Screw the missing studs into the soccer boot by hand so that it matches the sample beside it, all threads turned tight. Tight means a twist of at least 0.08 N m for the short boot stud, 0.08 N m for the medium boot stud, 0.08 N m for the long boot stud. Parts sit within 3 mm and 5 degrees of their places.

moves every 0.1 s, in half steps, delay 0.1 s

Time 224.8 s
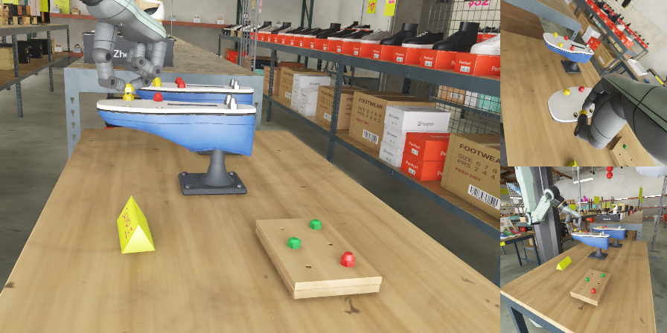C517 R452529442500600500562500579004t523539628i524570630m508554576r486552568e359507414

hold
R498508504
R498516508
R498518508
R498514504
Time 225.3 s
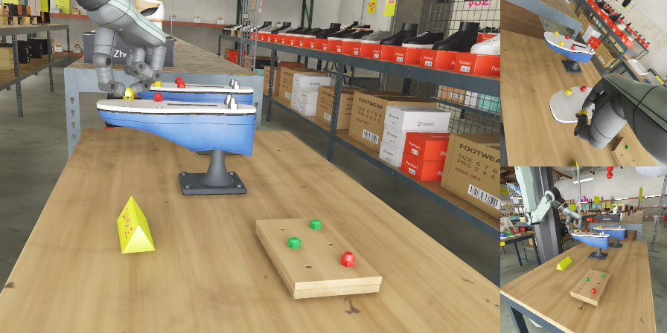C517 R452531443500600500562500579004t523539628i524570630m508554576r486552568e358507414

R500510502
R500506500
R500502500
hold
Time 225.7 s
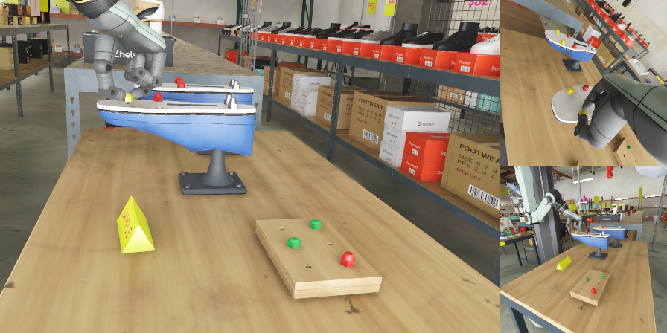C517 R451533443500600500562500579004t523539628i524570630m508554576r486552568e357507414

hold
R500502500
R500504500
R500506500
R500506500
R500504500
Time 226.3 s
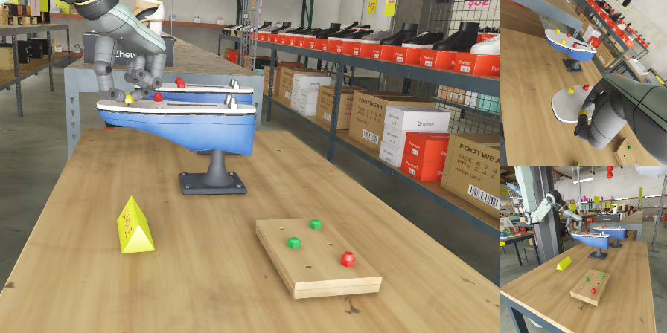C517 R451534444500600500562500579004t523539628i524570630m508554576r486552568e356507414

R500502500
R500502500
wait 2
R500500498500514500500t500508497i502491496r500499500
R498500496500530500500t500510496i502490495
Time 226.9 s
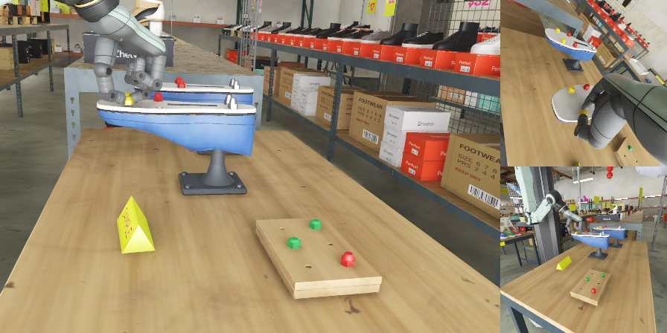C517 R451534444500600500562500579004t522539628i524569630m508554576r486552568e356507414

R498500496500546500500
R496502496500558500500i502489495
R496502496500560500500
R496502496500558500500
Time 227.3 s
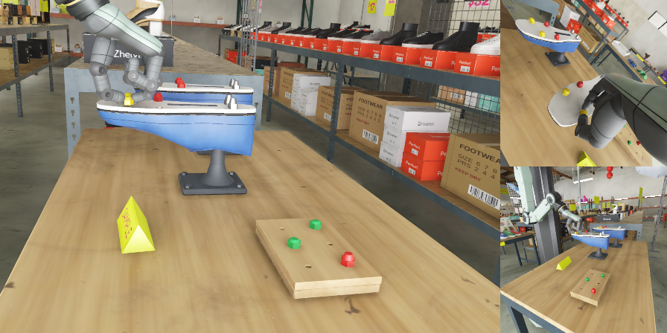C517 R451534443500600500584500554003t522540628i525570631m508554576r486551568e349506412

R496502498500556500500
R496502498500556500500
R496502498500558500500
R496502498498558500500
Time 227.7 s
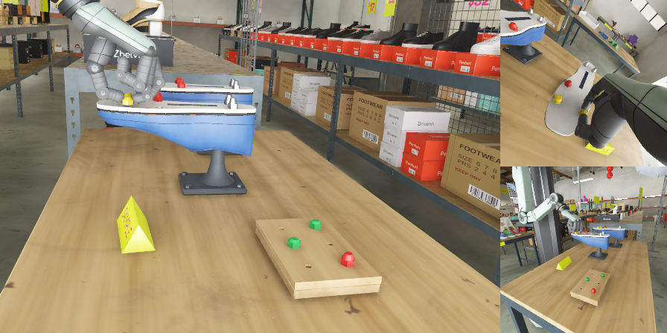C517 R451534443500600501599500514003t522540628i525570631m508554576r486551568e345505407

R494502498498558500500
R494502500500562500500
R494502500500568502500
R494502500500574502500
